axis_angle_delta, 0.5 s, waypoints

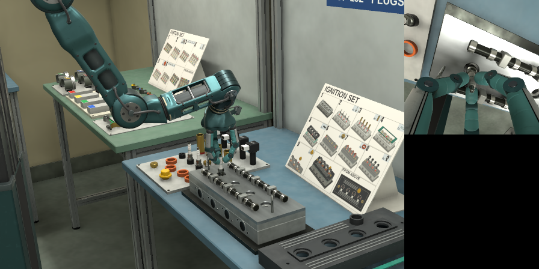R 479 103 117, 1 -1 -100, 16 -99 1, 11, tips 0 -13 152, 12 7 152, -13 8 152. Base. Camera 180 -1392 715, 16 93 -33, 98 -18 -6

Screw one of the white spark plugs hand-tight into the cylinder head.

position: 0.0 0.0 0.1; rotation: 0.01 0.00 -1.00 32.7; gripper: 0.0; thumb: 0.0 1.1 -0.5; index: -1.5 -0.8 -0.9; middle: 1.6 -1.0 -0.9
base: 0.0 0.0 0.0
